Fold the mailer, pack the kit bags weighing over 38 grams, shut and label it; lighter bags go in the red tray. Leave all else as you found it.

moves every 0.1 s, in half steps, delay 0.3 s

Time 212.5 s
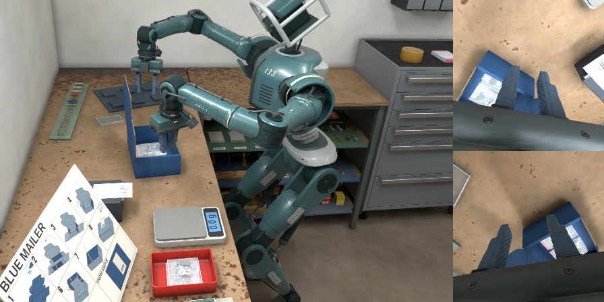C530 R433686681499599486599499487048e475635751 L464687575491599512424501435024e536647538

R463502446502474502500 L437500525496528500500
R491500442500486502500 L460500544
R509500444 L476500551500504502500
R510498465 L488500535
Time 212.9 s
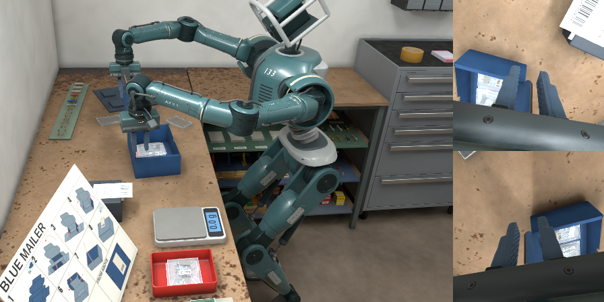C530 R415687669504599488597499524026e467637730 L442688575498599512405502468024e518646553

L497498512
R500500498 L500500502500500500500
hold
R500500500500500500474 L500500500500500500476
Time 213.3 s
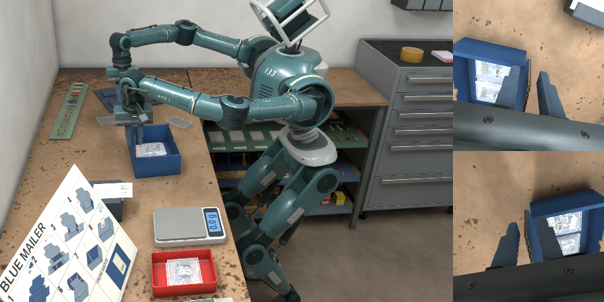C530 R416687660504599489596499528026e465638720 L437688583498599512404501472024e511646561

L500500498
R498500500 L498500496
hold
R500502500502504500500 L500500500500498500500
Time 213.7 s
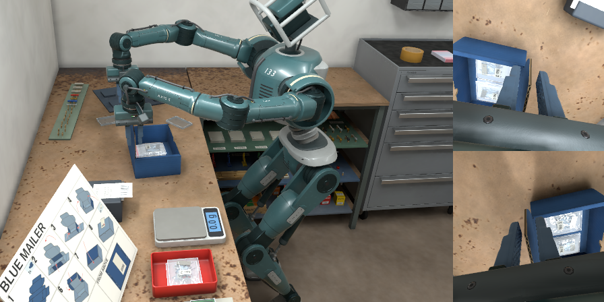C530 R416687660504599488596499528016e465638720 L438688583498599512404501472018e511646561

R508500500502516500500 L508500502500486500500
R514500501500528500500e505488520 L514500505498472500500
R516500501500534500500e505486520 L516500507498464500500
R516500501502536500500e507486518 L514500509500462498500
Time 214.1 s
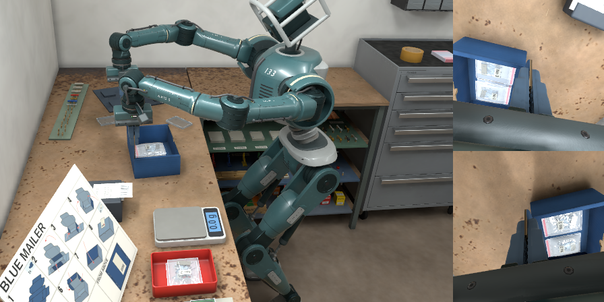C530 R416687660504599489597499525002e465638720 L437688583497599512404501471002e511646561

R516500499502538500500 L512500509500464498500
R518500499500538500500 L512500509500464498500
R518500497500536500500 L513500511500462500500
R516500495500536500500 L513500513500462498500e512488491
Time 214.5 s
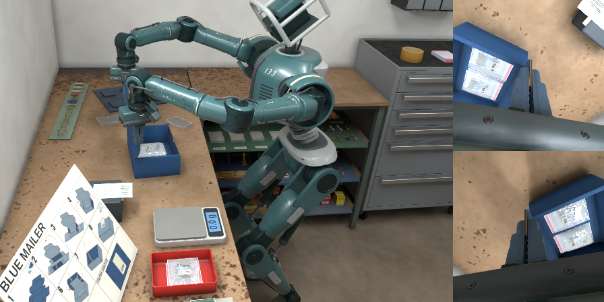C530 R419687660501599488600499500002e466635724 L441688584494599511415501447002e514646557

R516500495500536500500 L513500513500464498500e506486496
R516500493500536500500 L511500514500464498500e506494496
R516500493500536500500 L509500516500464498500
R516500491502536500500 L509500516500464498500
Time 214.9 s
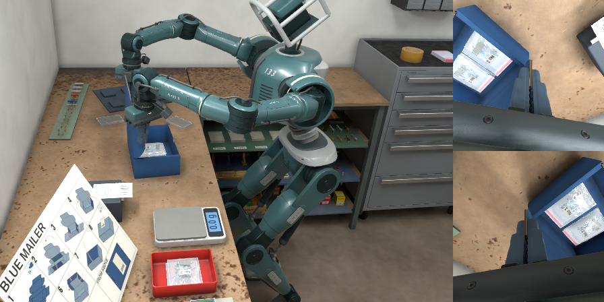C530 R423687660498599489596499473002e467634727 L443688587491599509433501426002e517645554

R516500489502536502500 L509500516500464498500
R514500489502536502500e504484492 L507500516500464498500
R513500487500536500500e506480490 L507500518500464498500
R511500487500536502500e503486488 L505500518500464498500
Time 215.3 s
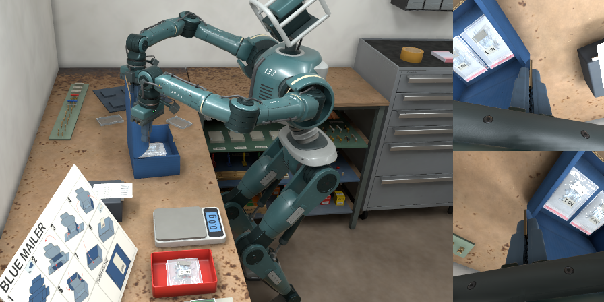C530 R426687659495599490585499448002e468632728 L445688590489599506455500411002e518644553

R511500485502536502500e501492486 L503500518500464498500
R511500485502536502500e501490484 L503500518500464498500
R509500486502536502500e503488484 L501500518500464498500
R509500484502534502500e503488482 L501500518500464498500
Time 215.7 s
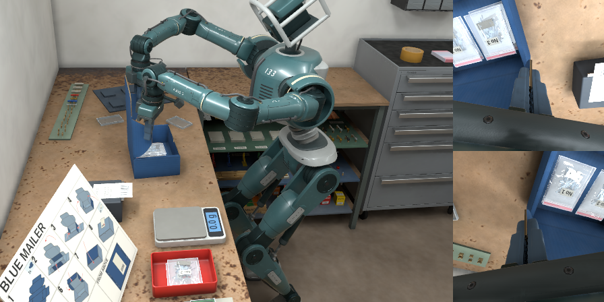C530 R429687657493599492570499429002e469629726 L447688592488599503478500402002e518643554

R507500484502534502500e503488478 L499500518500464498500
R507500484502536502500e503488478 L497500518500466498500
R505500482502536502500e503490476 L497500518500466498500
R505500484500532502500e503490478 L497500516500468500500
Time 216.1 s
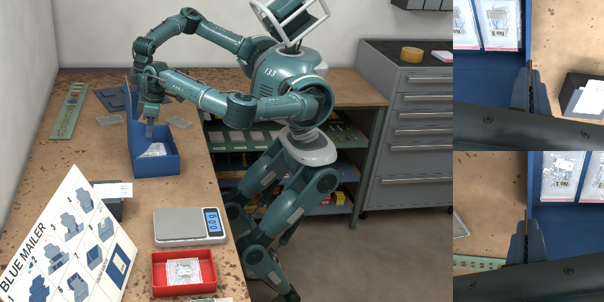C530 R431687653491599495546500411002e469627723 L447688596488599499509500400002e516642556

R510504490498518508500 L503504514498480506500
R512508497497506516500 L510508510497492514500
R516514501495500524500 L516514507493500522500
R518518503493498530500 L520520507491502526500
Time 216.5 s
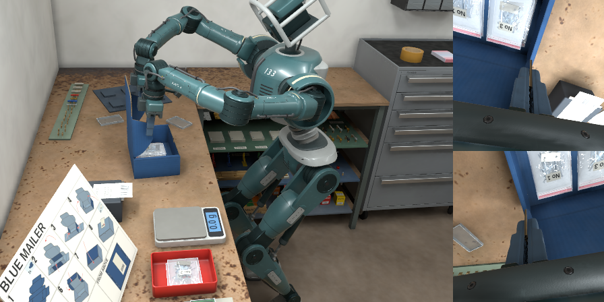C530 R432687650489599497522499402002e470625719 L446688600488599496533500406002e514641558

R520522505491498532500 L520524507491502528500
R520524505492498534500 L520526507491502530500
R520526503492498534500 L520526507489502531500e519502481
R518526503491498532500 L518526507489502529500
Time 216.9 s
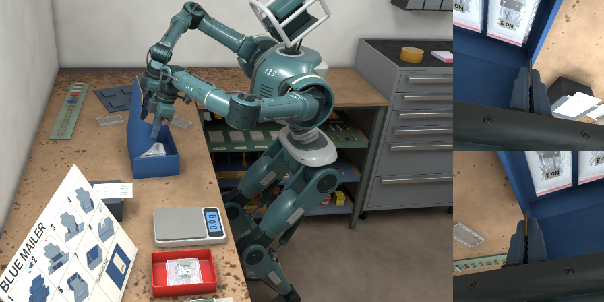C530 R436690651470595492520498402002e472622725 L450691601469595490535502406002e518642553

R516526503491498530500e504490494 L516528505491502526500
R514526501491498530500e499500488 L514528505491502526500
R514524499493498526500e491510486 L512526505491502524500
R510522500493498524500e487518487 L508524506493502520500
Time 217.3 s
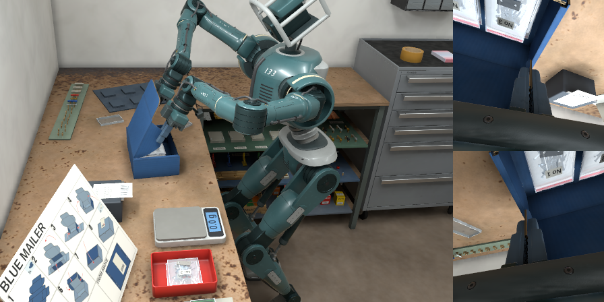C530 R440695652447584486521497402002e473619728 L454696602447583484534503406002e523643548

R508518500495498518500e488522491 L506520504495502516500
R506514498497496514500e488526497 L504516504495502512500
hold
L500504502
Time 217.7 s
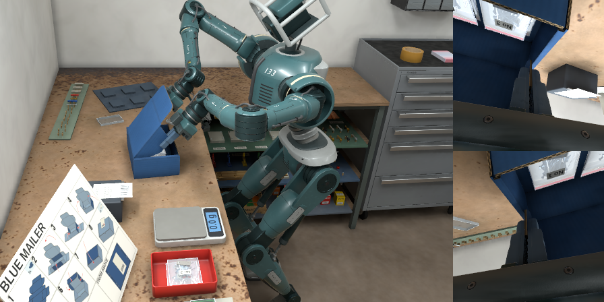C530 R442700653433572483521496402002e472620726 L456700603433571480533505406002e524647547

R502502496500498500500
hold
hold
R502502496500498500540
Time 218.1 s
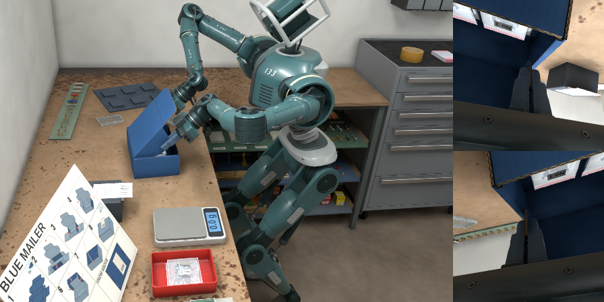C530 R442701653428567481522496402002e471623725 L456702603428566479533505406002e524649547

R502502496500498500540
R500500498500498500540
R498500500500498500540
R498500500500498500540 L500504502500500498500
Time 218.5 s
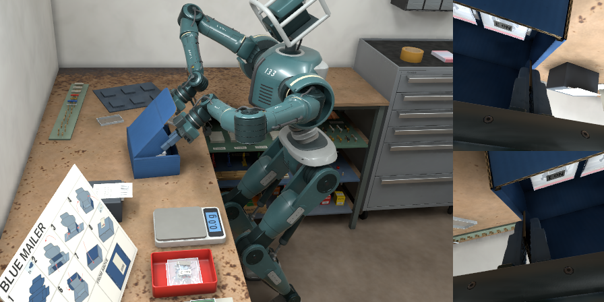C530 R443701653428567481522496402012e471624725 L457702603428566479533505406002e524649547

R498500500500500500540
R498500500500500500540
R500500500500500500540
R500500500500500500540
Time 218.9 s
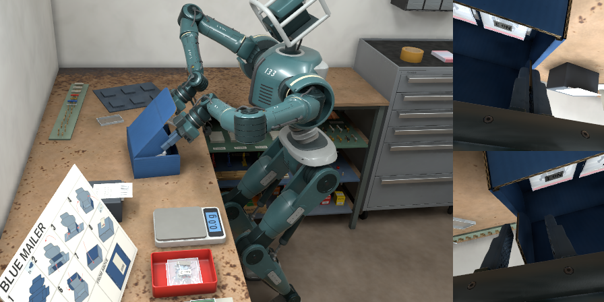C530 R443702653428567480523496403043e471624725 L457702603428566479533505406002e524649547

R500500500500500500540
hold
hold
hold
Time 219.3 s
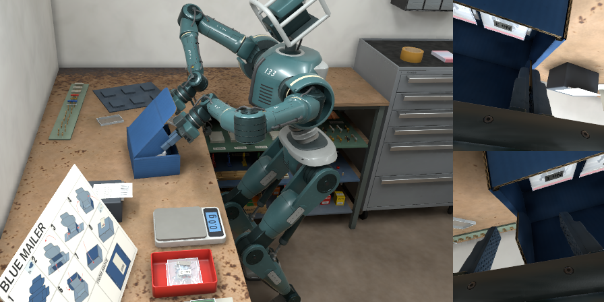C530 R443701653428567480523495403084e471624725 L457702603428566479533505406002e524649547

hold
R504500504502500498500
R531498525506492492500
R554494548509484484500
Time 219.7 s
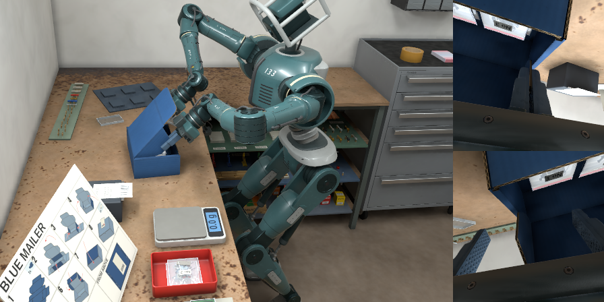C530 R443701653428567480523496403110e471624725 L457702603428566479533505406002e524649547

R535490568507476472500e538496620
R501488576500468462500e555520660
R479486569496466460500 L498502500
R470482553494468464500
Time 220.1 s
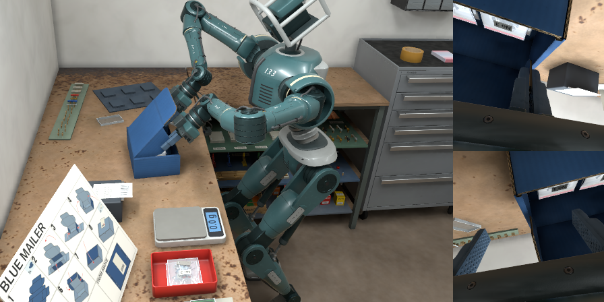C530 R449701658434572479528497404110e473622732 L457702603428566479533505406002e524649547

R457476530499468470500e523536555
R442472507503464472500e486546511
R431470485507460472500e460528464
R427468469509460474500
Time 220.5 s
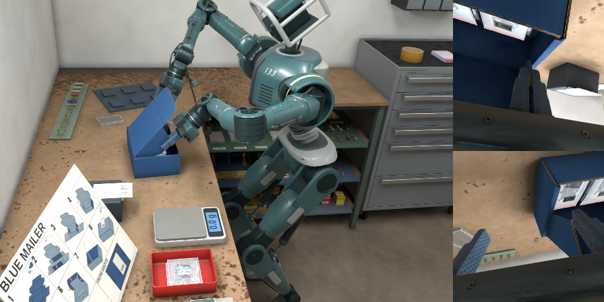C530 R445697673466586463549483415110e484626760 L457702603428566479533505406002e524649547

R428468459509462478500
R432470453507466480500
R453480442505474486500
R483496429506484492500
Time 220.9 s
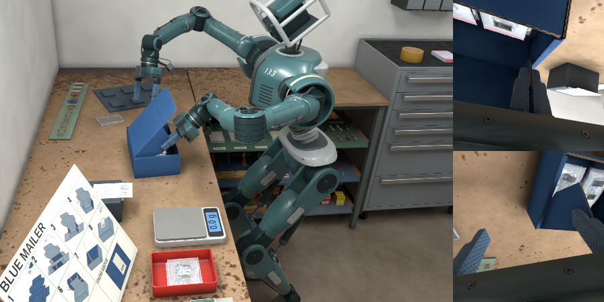C530 R431690669495592461567475431110e478632754 L457702603428566479533504406002e524649547

R508508418506492498500e482496419
R524516411504498502500e491490430
R523514427502500504500
R512508463502500502500
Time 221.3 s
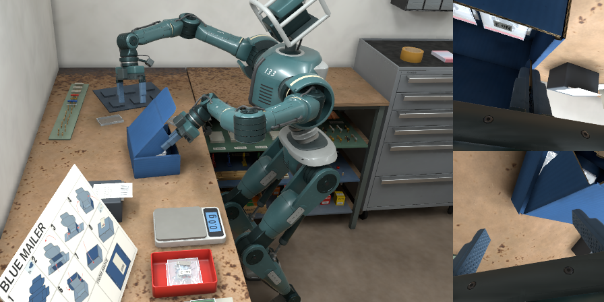C530 R423687656511593466576470442110e468634732 L457702603428566478533504406002e524649547

hold
hold
hold
hold
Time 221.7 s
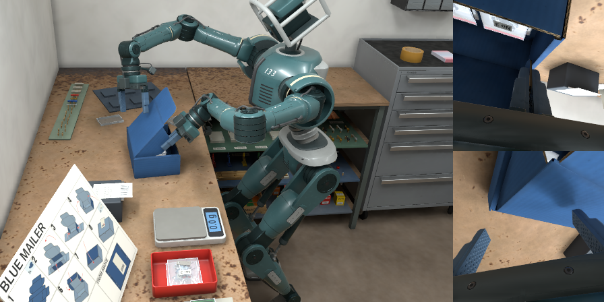C530 R427689643510594468576472442110e467633721 L457702603428566479532504406002e523649547

R498500500
R498500498
hold
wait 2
R506506500 L498504498500500498528
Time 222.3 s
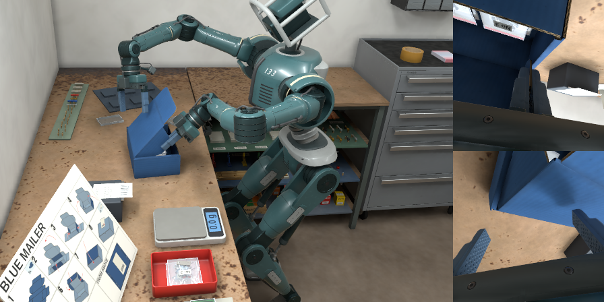C530 R427689643509594468576472442110e467633721 L457702603428566479532505406002e524649547

R512512499498500500500 L502504498
R512512501 L526502503498504494500
R508510502 L553498512497508488500
R506506502 L571498523501508478500e508482496
L580500532503506472500e498478504
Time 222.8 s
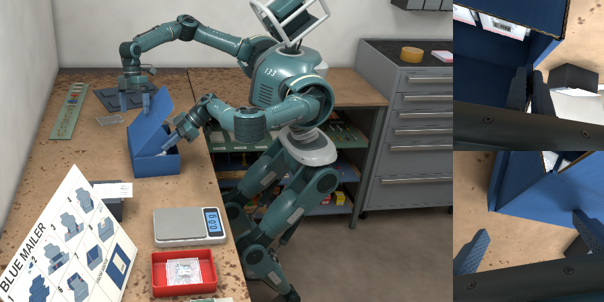C530 R428690643509594467576472442110e467633722 L457702603429567479533504406013e524649547

L588500546506504464500e487480515
R500504498 L593500556512500457500e479484521
R500512492 L583500566514500453500e469486529
R497524484 L563498573512500453500
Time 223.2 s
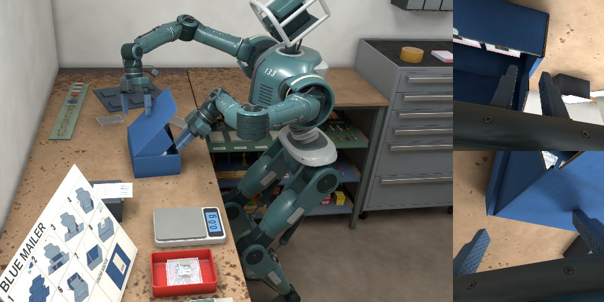C530 R429691643510594467576471442110e467634723 L471702608438576482528500404030e525646546

R495532478 L530494587512500451500
R493536476 L504490594512500453500
R491542476 L497492562509500472500
R489548478 L499498522506500490500
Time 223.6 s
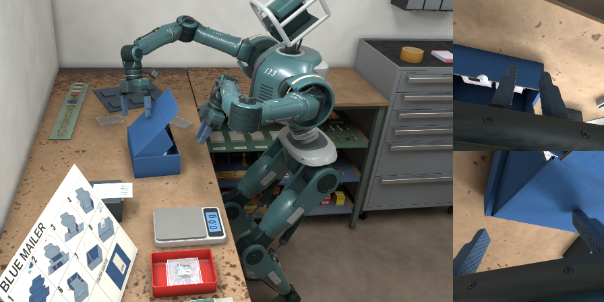C530 R429693642510594467576471442110e466635721 L488702621465593490527500404030e518643553

R491548480
R493546486e497516480 L496502498
R498542496508500504500 L476502493498500504500
R502534502514500505500 L457504486496500508500
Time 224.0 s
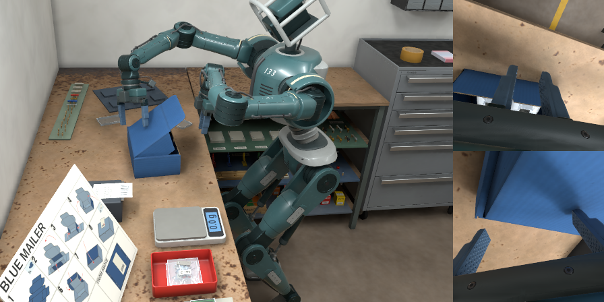C530 R427701637510594466576471442110e465640716 L489700635487599496527500404030e510644563

R506526506518502507500 L457518486
R508518506520502509500 L465530490
R508510504 L482524495
hold
